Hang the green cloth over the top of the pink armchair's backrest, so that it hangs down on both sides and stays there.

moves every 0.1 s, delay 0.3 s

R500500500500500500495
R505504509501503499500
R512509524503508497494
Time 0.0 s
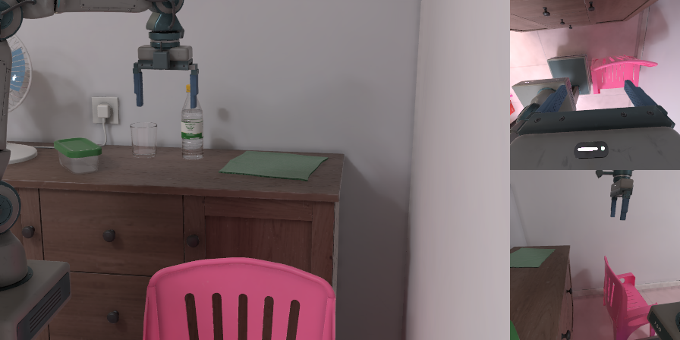C515 R451576679499600500599501487110e374522637

R519515537505512496500
R522518544506514495494
R524518547507515495500
R525518548507516494494
R525519547507516494500
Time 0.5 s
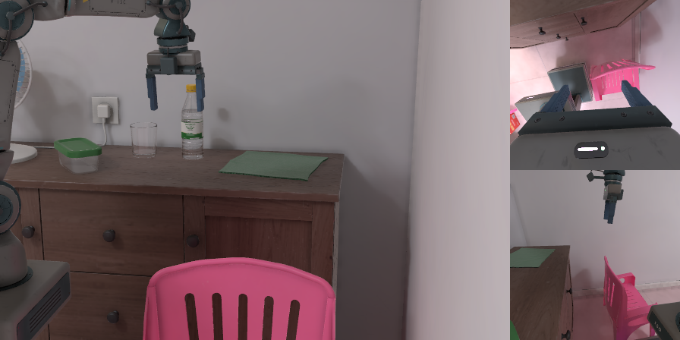C515 R457580690504600505596497474093e378523641

R524519547507515494493
R525518546507515494500
R524518545507516494494
R523518543507517494500
R522518541507517494493
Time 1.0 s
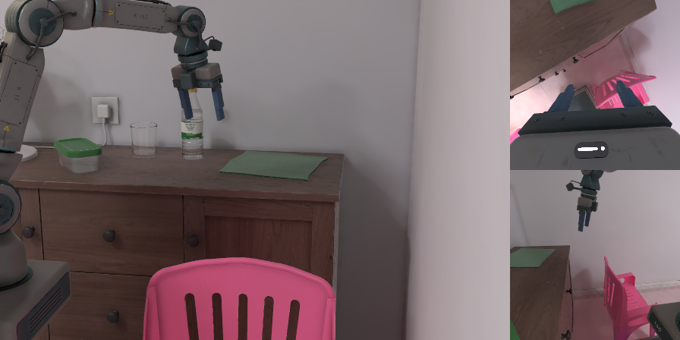C515 R471590715517598513584493447080e389527654

R521518539507516494500
R521518537507516494496
R521520538507514494500
R522523541506512495496
R522525543505511496500
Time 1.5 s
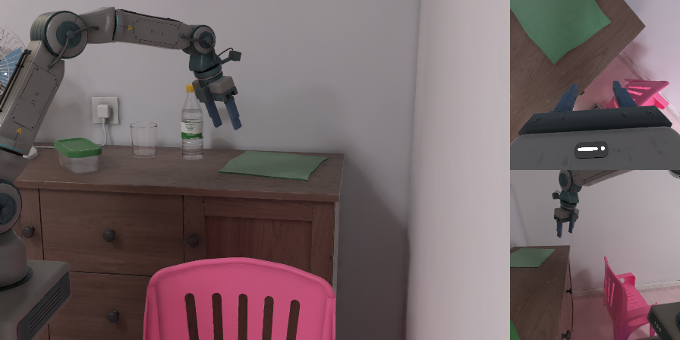C515 R485601738533593517561493421063e398537672

R523526543505511496494
R522527542505512495500
R522528541505512495497
R520527537505511495500
R518523532505510496500
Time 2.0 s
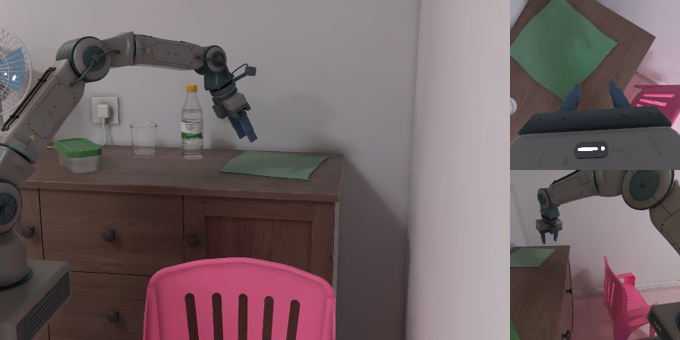C515 R497615760544589516542496409053e407556691

R511515521503507497500
R505507509
R501500502501501499500
hold
R500500500
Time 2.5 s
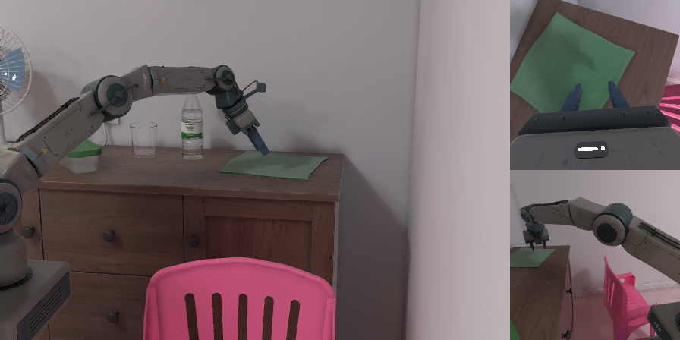C515 R505625774551585514527499404050e414576702

R499504501
R499512503
R499519505500499500500
R499520505
R499517503
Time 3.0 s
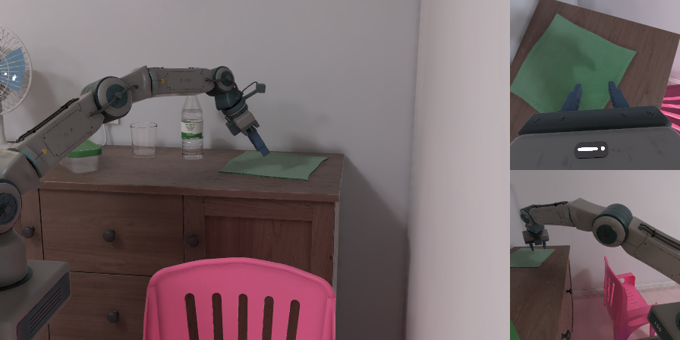C515 R505627774551585514527500404050e414577702

R500513502
R500509500
R500506500
R500503500
R500502500
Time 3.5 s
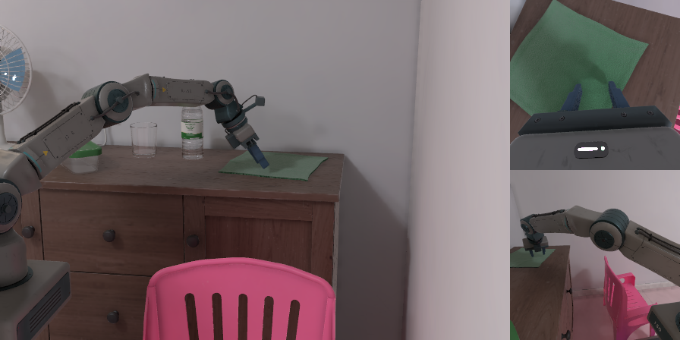C515 R505635776551585515528500404050e414579704

R500503500
R500503500500500500491
R500502499
R500501498500500500491
R500501498
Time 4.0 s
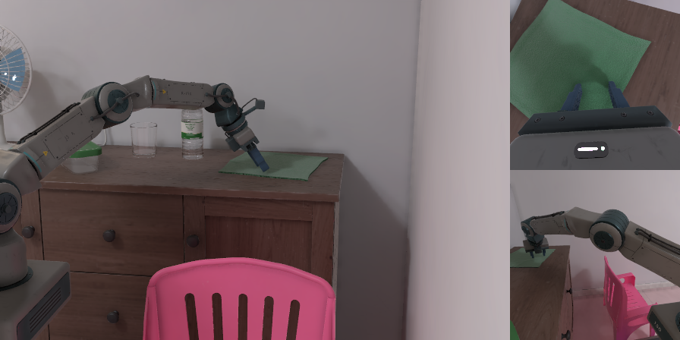C515 R505637776551585515528500404047e414580704

R501502499500500500491
R501503499
R501503498500500500491
R500503498
R500503498500500501493
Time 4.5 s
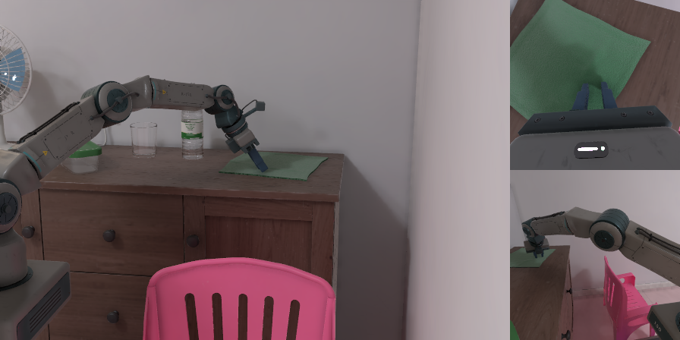C515 R505638775551585515528500404023e413579704

R501503498500500501493
R501503497499500500495
hold
hold
R501504499
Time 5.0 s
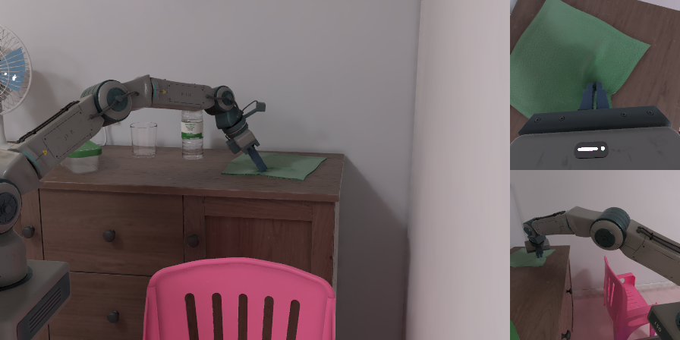C515 R505638775551585516528501404005e413578703

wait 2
R500494494499500502500
R500482489499500503500
R499468482498499504500
R498459478498498505500
R498456473498498506500
R498457469497498506500
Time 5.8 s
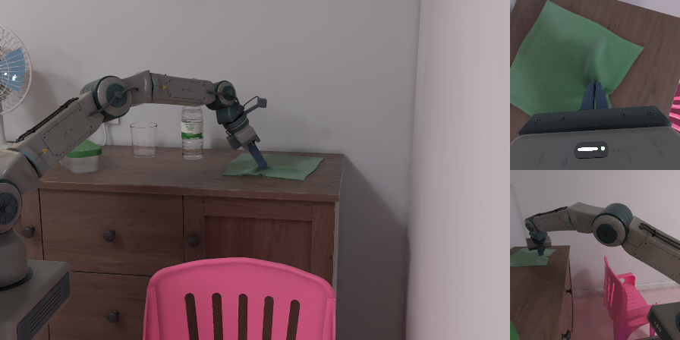C515 R505633771549586514528500404003e413576702

R498460466497498507500
R497462464497498508500
R497465461496497509500
R496467459495495511500
R496470457496495511500
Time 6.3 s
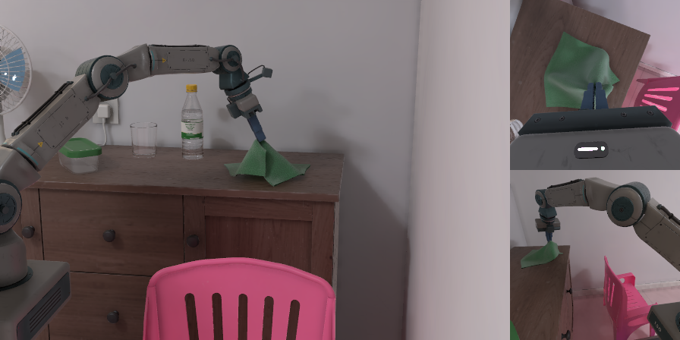C515 R503609753537592512533500405003e415560689

R496472455496496511500
R495474454496496510500
R496477455496496510500
R496480461497496509500
R498485470497497506500
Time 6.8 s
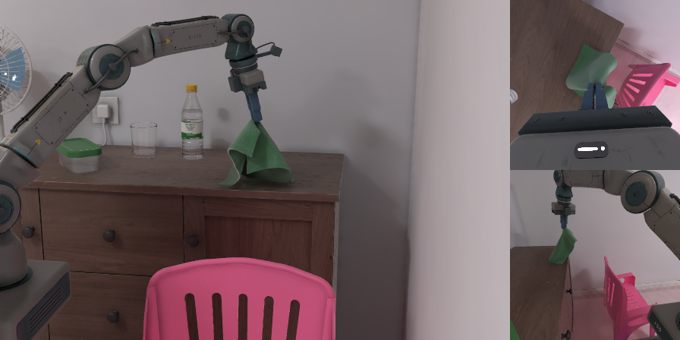C515 R501594733520598509540500408003e418554679

R499492484498499503500
R499497494
hold
hold
hold
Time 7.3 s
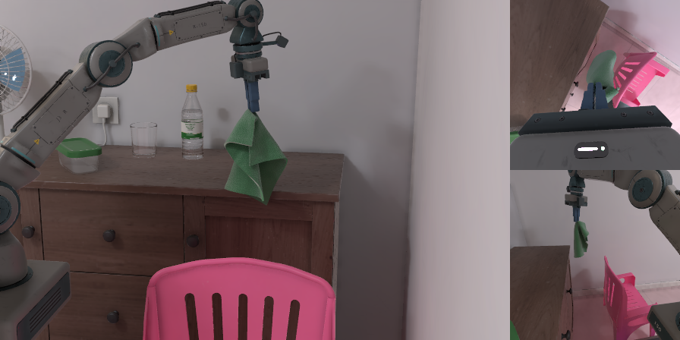C515 R499586717508600505544501410003e421551671

hold
hold
hold
R500511493500499501500
R500523484499499502500
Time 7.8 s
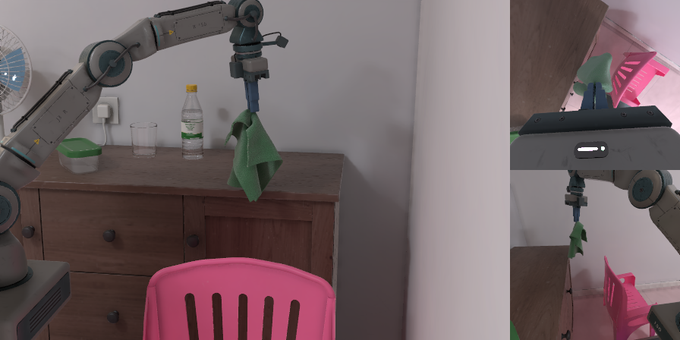C515 R499586717509599505544501410003e420551671

R499534476
R499540473499500502500
R498543470498499502500
R499544469498499502500
R498544469498500502500
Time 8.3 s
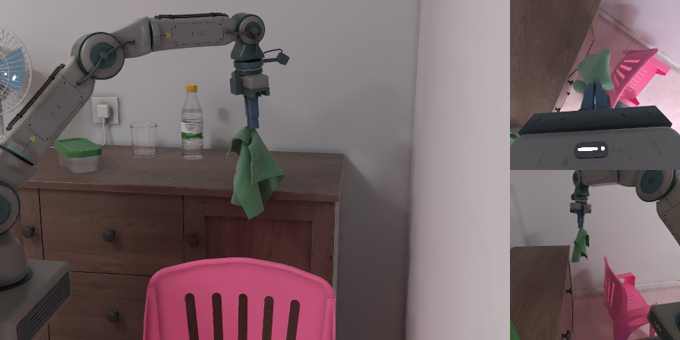C515 R498599708506600504544501410003e416545667

R499543469498500503500
R498541467498499503500
R498537462
R497527458499500501500
R496519455
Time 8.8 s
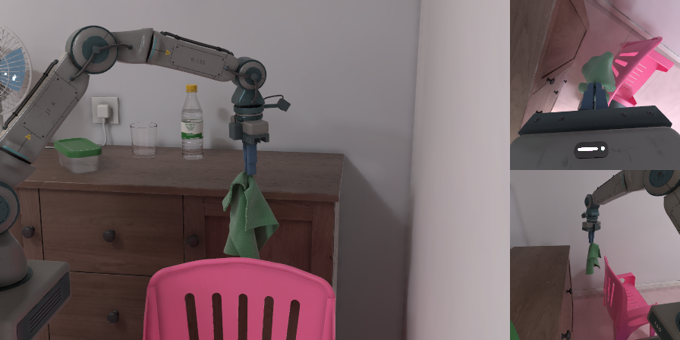C515 R497621693501600501545500411003e415542663

R496511455
R495505456
R496504459
R496507462
R497512466
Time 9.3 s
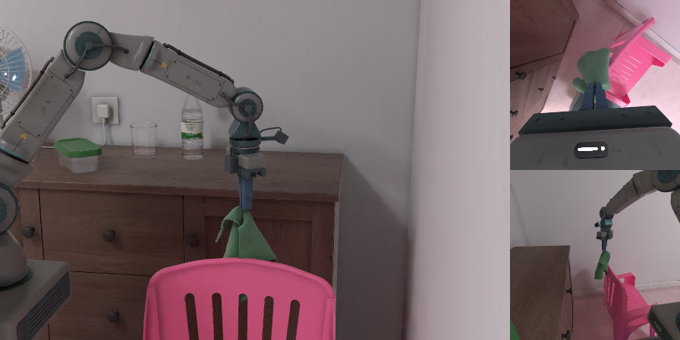C515 R495632670500600500545500411003e415539655

R497515470
R497519474
R497522477
R498525482
R499526486
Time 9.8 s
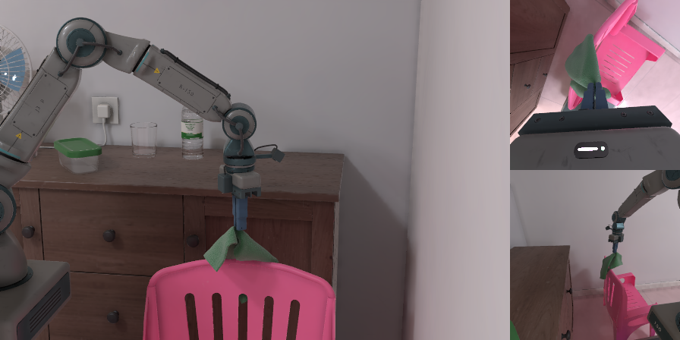C515 R492639650500600500545500411003e415537647

R499528493
R500528499
R500526504
R501524506
R501522506500499500500
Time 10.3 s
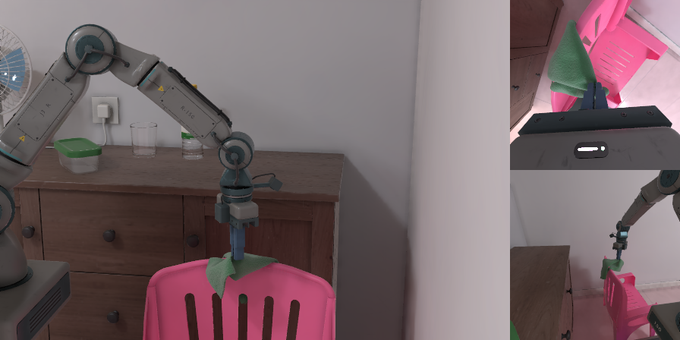C515 R491652644500600500545500410003e420540646

R500519505
R500510503
hold
R500500500
hold
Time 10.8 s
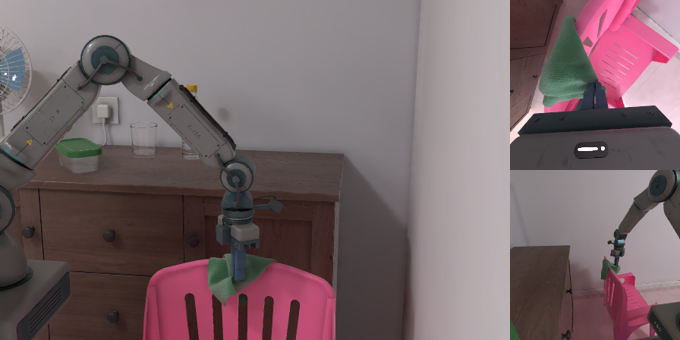C515 R491664647500600500545500411003e426546648

hold
hold
hold
R500500500500500500537
hold
